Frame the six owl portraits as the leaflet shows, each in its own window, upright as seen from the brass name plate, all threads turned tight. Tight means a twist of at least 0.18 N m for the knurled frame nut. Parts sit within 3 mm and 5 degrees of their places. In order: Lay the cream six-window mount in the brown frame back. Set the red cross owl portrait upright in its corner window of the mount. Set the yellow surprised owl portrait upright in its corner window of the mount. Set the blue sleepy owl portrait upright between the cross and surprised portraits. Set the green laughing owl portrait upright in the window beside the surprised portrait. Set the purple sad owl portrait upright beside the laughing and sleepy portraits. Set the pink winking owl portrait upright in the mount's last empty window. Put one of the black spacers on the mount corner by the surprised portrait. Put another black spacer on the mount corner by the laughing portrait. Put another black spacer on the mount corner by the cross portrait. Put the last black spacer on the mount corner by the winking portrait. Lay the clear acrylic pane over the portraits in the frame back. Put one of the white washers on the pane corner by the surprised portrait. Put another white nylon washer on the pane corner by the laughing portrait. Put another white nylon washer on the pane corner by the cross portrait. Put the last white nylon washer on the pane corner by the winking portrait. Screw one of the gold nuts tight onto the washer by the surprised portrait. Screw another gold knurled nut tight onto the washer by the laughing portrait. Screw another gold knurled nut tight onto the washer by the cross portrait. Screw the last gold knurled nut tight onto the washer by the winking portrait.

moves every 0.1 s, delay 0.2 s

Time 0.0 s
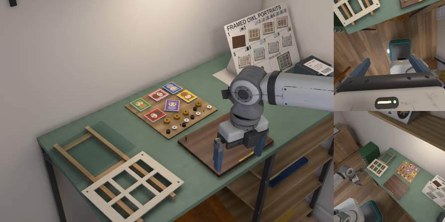C538 R548686433500600500590500544110e626614385

hold
B501500496
B502500485
B504500469
R500500501 B506500450
R501500502 B508500432
B510499416
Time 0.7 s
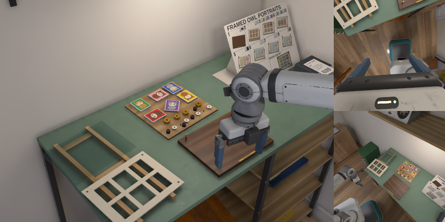C538 R550686437500600500591500541110e626614386

B511499405
B511499397
B510499395
R500500500 B510498396
B510497402
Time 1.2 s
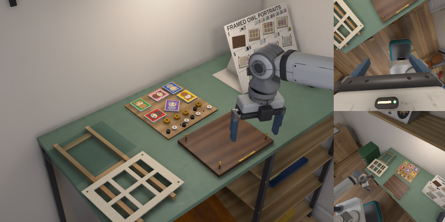C538 R566686461500600500598500518110e628614393

B508497411
B506496425
B505495445
R500500499 B502495464
B503494484
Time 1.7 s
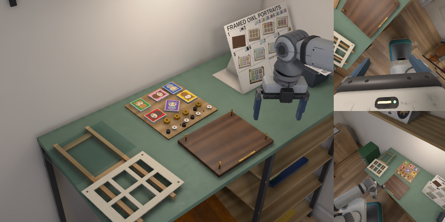C538 R583686477500600500600500498110e630614398

R498500498 B508494503
R500500501 B517494523
B524495545
R499500501 B530496570
R499500499 B536498594
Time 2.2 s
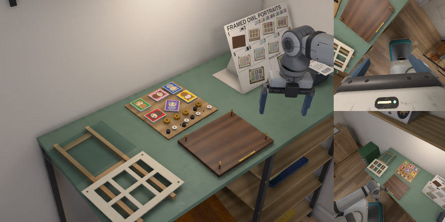C538 R587686483500600500600500494110e631614401

R498500499 B542501612
B546503624
R499500500500499500500 B548503631
R502498497 B551507634
B552509629
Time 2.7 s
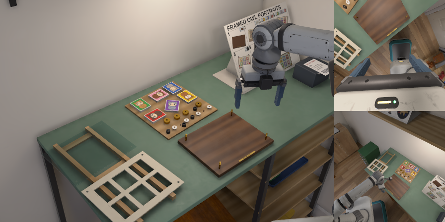C538 R566685490500600500599500517110e627614423

B547505616
B542506610
B540511591
B532509574
R503500500 B523507557
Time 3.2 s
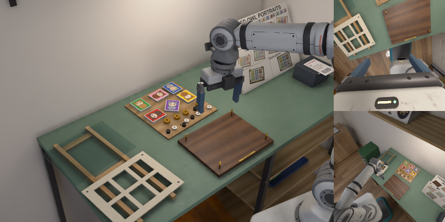C538 R533686488500600500588500548110e614614443

R508496499 B518511531
R496502502500501499500 B510513508
hold
hold
R502498499500500501500
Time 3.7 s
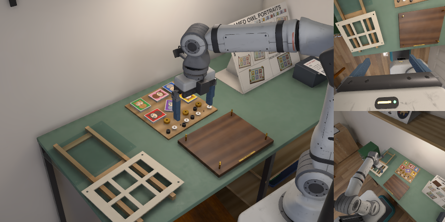C538 R523686485501600500581499558110e609614450

R498501501
hold
hold
hold
hold
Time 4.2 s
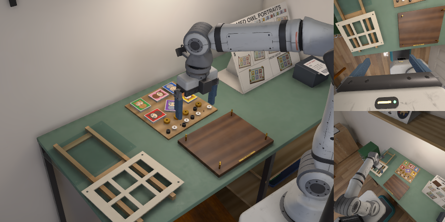C538 R524686484500600500581500558110e609614450

hold
hold
R491511496500499500487 B500500500
R482523491500498500500
R472535487500497500500
R468541484500497500500
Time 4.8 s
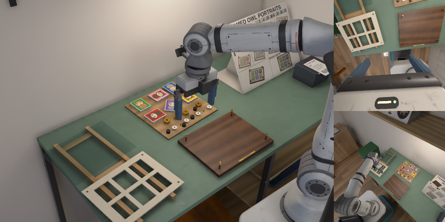C538 R523687484500600500581500559110e608614450

R465545482500497500500
R463546482500496500500
R463546482500496501500
R464546482500496501500
R464545482499496501500
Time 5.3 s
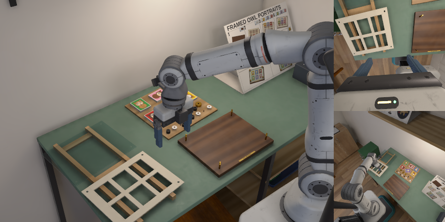C538 R504711475501600500577499564097e585617455

R464545483499496501500
R467542484500497501500
R471537485500497501500
R480529490
R489522495500499500500
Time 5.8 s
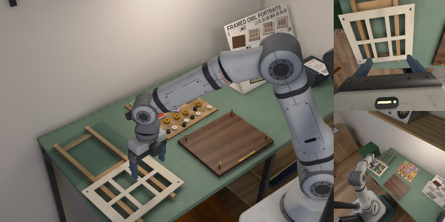C538 R487733467500600500573499569097e562627455

R496511499
hold
R501500500
hold
R500502500
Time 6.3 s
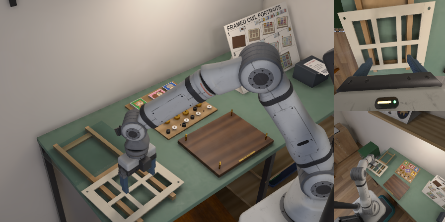C538 R482741465500600500572500570097e558629455

R500514500500499501500
R500528501
R500532501
R500526500
R501514499
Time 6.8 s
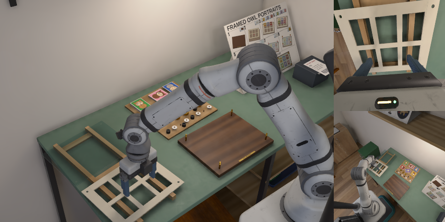C538 R482749465500600500571500570097e553632456

R501505500
R500501500
hold
R500500500499500500478
hold
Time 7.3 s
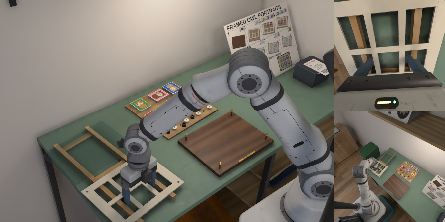C538 R482754465499600500571500570097e551634456

R500500500500500500500
hold
hold
hold
hold
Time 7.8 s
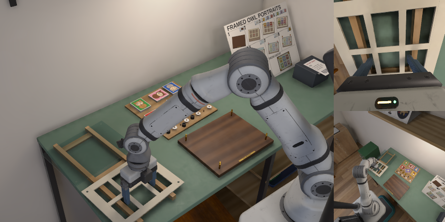C538 R482754465500600500571501570097e551634456

hold
hold
hold
R501482500
R504467503
R519463514
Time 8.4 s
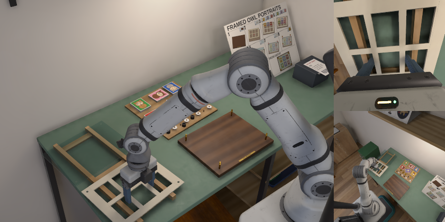C538 R482754465500600500571500570086e552633456

R536473527500501500500
R549485536500502500500
R554494539500503500500
R556499540500503499500
R556500541
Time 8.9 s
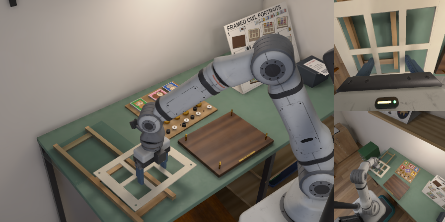C538 R498741476499600499572501569086e571623460

R556501541501502499500
R556501541501503500500
R556500541
R556500541500502499500
R556500541500503499500
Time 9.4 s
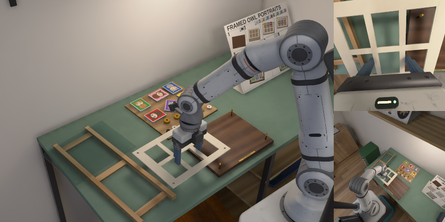C538 R527741496499600499575502566086e588618464

R555500540
R553500539501502500500
R548502535501502499500
R533508524501502499500
R517513513
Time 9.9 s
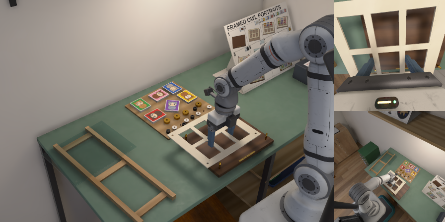C538 R556741516498600499578502563086e598616466

R506510505
R502504502
hold
hold
R500503501
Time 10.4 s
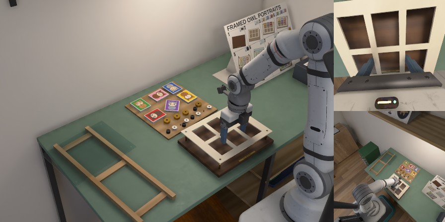C538 R563745521499600499579501562086e597617470

R500505501
R501505500
R500504500
R500503500
R500503500
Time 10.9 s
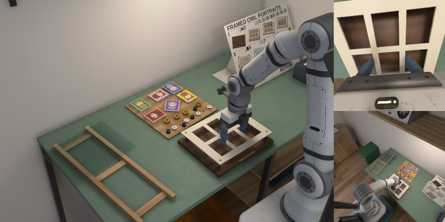C538 R563747521499600499579501562086e596617471

R500504500
R500504500
R500502500
hold
hold
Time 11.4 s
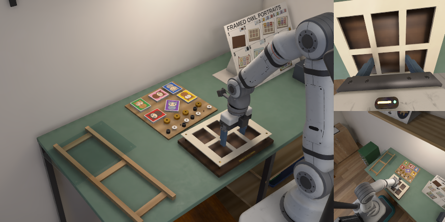C538 R563749521499600499579501562086e595618473

R500506500
R500512500
R500515500
R500512500
R500507500
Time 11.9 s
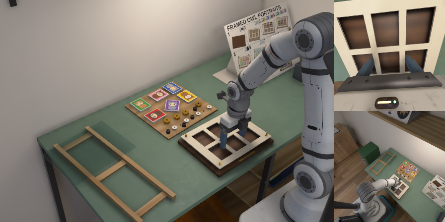C538 R563753521499600499579501562086e593619476

R500503500500500500510
hold
hold
hold
R500498500
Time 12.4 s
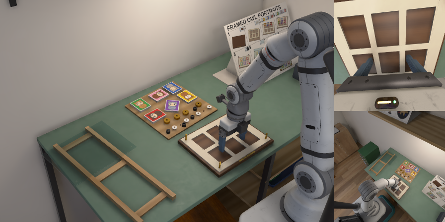C538 R563755521500600499579501562096e592620477

R499483500
R496468502500497500466
R480465511500486500500
R461473521500474500500
R445486529500466500500
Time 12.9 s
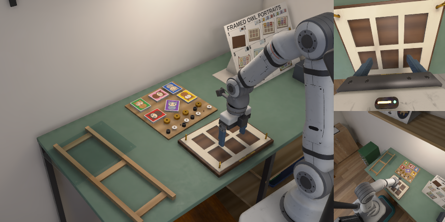C538 R560744522499600500573501568088e596617471

R440495531500462500500
R439500532500461500500
R439501533500460500500
R439501533500460501500
R439500532501460501500
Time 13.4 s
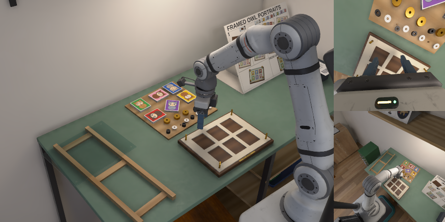C538 R530741539501600499515501599062e579626485

R438500532501460501500
R439501532501461501500
R443503531500463501500
R450506527500467501500
R468514517500479501500
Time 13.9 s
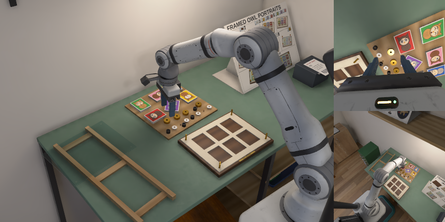C538 R499741556501600500448501585062e560643498

R487520507501492501500
R499515501501499501500
hold
hold
R500499500500500500500
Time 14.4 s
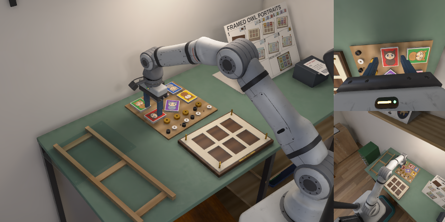C538 R491747561500600500432500574062e553652503

hold
R500500500
R501502501
R504509504500501500500
R506516506
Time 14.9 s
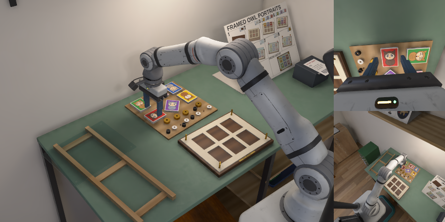C538 R491748561500600500432500574062e553652503

R505519505
R502516502
R500510499
hold
hold
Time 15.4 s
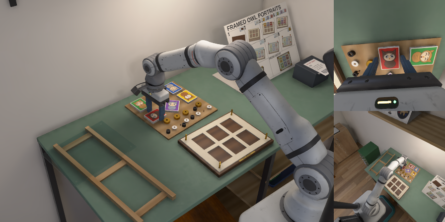C538 R492755563500600500433500574062e553655505

R500500500500500500482
hold
hold
hold
hold
hold
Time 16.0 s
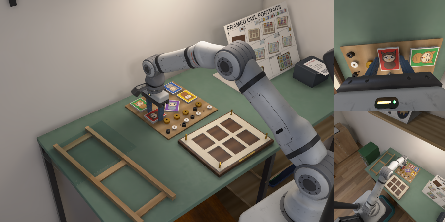C538 R492756563500600500433500574055e552655505

R500484500
R503469499500502500500
R517462496500511501500
R535467493500522501500
R551479491500532501500
R559492489500537500500
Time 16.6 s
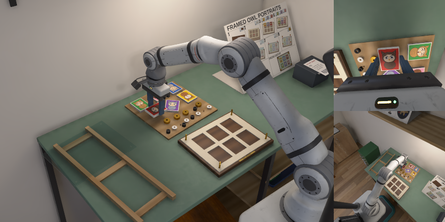C538 R497744562499600500441499581055e559646501

R562500488500540500500
R563500488500540500500
R564499488500540500500
R563499488501540500500
R563500488501540500500
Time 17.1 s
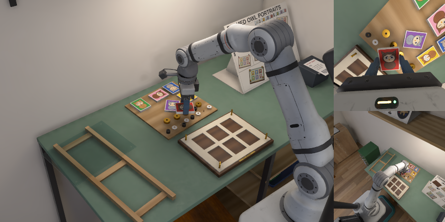C538 R527741555498600502505498600055e578630492

R562500488501539500500
R559500489500537499500
R551501490500533499500
R534507493500522499500
R518512497501511499500
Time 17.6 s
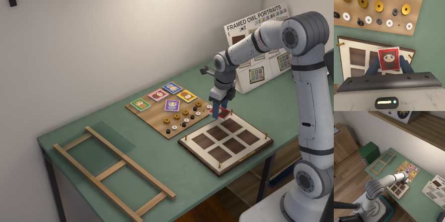C538 R559741548500600504568497573055e593621483

R506511499500504499500
R501504500500501500500
hold
hold
R499508500
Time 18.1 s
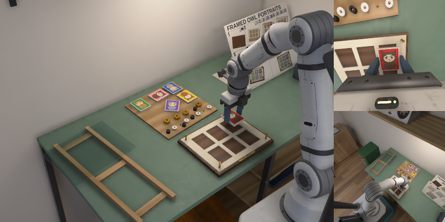C538 R566745547501600505578497562055e594621484

R499516501
R499518500
R500514500501500500500
R500509499
R500506500
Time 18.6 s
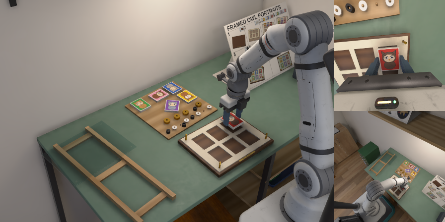C538 R565750547501600505578497562055e592623488

hold
R500502500
R500501497
R500501496
R499501497498500501500
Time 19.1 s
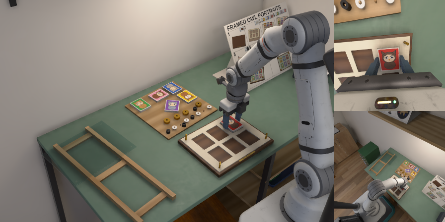C538 R565753547501600506578496562055e592624489

R500502499497500501500
R500502500497500501500
R500502500497500500500
hold
hold
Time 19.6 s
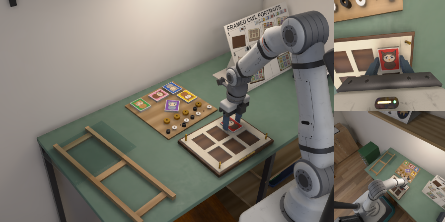C538 R565753546500600502578499562055e591625490

hold
R500500501500500500510
R500500501500500500508
hold
hold
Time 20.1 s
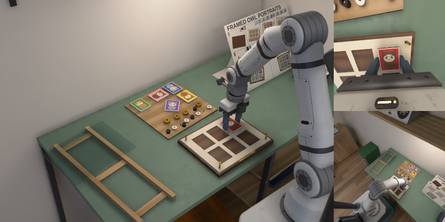C538 R565754546500600500578500562063e591625491

R500492499
R500477500
R493468508500508500514
R479470523500522500500
R466480538500534500500
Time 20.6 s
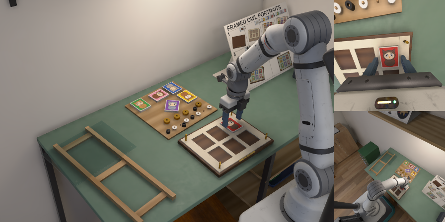C538 R564746547500600501581500559063e593623487

R459492546499541500500
R458498547499544500500
R457500548500545500500
R456500548501545500500
R456501548501545501500
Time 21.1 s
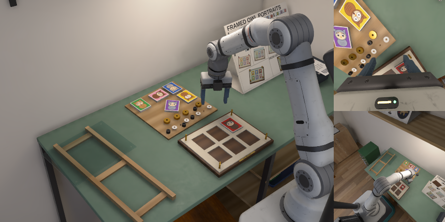C538 R545740570501600500600499492077e583633501

R459503546500543501500
R463506541500539501500
R472511530500529500500
R486518515501515500500
R497517505
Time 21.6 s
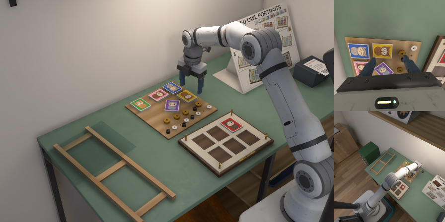C538 R525743592501600499571499429077e570653517

R501509500
hold
hold
hold
R501508502
R501517504
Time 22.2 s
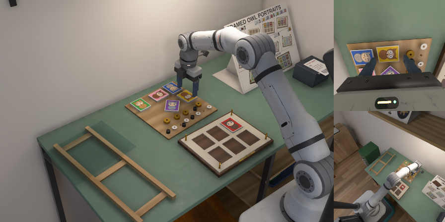C538 R525748593500600500568500427077e569656519

R501520503
R500515501
R500508500
hold
hold
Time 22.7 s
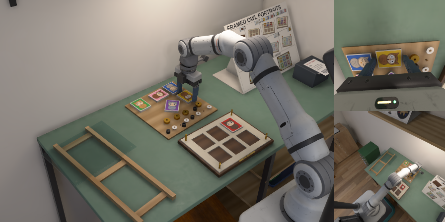C538 R525755594500600500568500427077e568659521

R500500499500500501481
hold
hold
hold
hold
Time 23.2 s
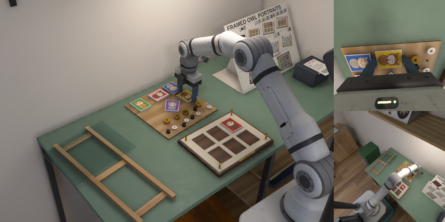C538 R525755594499600500568500427069e568659521

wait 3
R501483500
R501467498500497500500
R503461486500483499500
R505469472500466499500
R507482462500454499500
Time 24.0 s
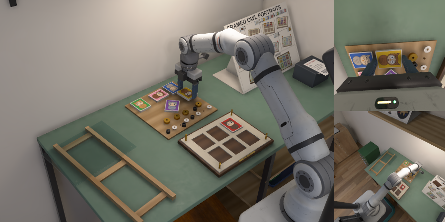C538 R525747594499600500571501429069e570654518

R508492459500449499500
R508499458501447499500
R508500458501447499500
R509500458500447500500
R508499458500447500500
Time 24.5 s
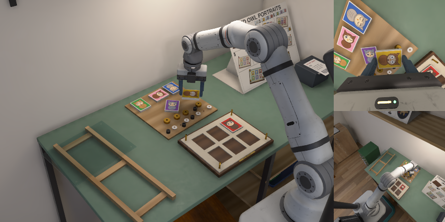C538 R528741574501600502600499507069e574638503

R508500458501447500500
R508499457501446499500
R508499458501446499500
R507499458500447500500
R508500458500447500500
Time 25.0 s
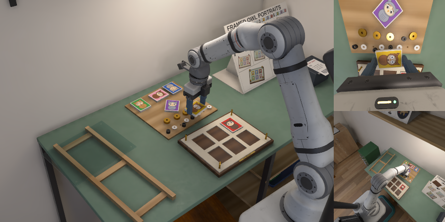C538 R532741552499600503551498586069e580627489

R508500458500447501500
R508500458500448501500
R507501461500451501500
R505507472500465500500
R502512485500480500500
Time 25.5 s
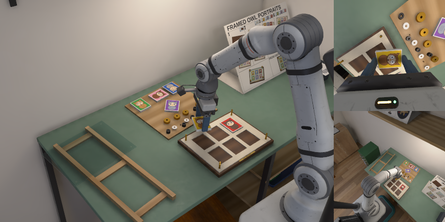C538 R536741530496600501461497592069e586621476

R501510495500492500500
hold
hold
hold
hold
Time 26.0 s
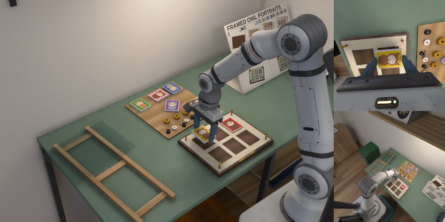C538 R537744524495600500438497578069e586621476

R500500500
hold
R500504500
R500512501
R500516501
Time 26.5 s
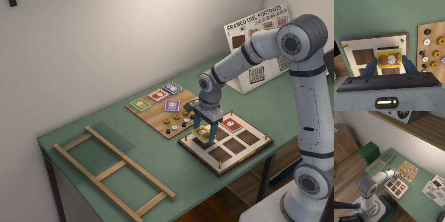C538 R537745524495600500438497579069e585621476

R500515501
R500511500
R501508500
R500506500
R500503500
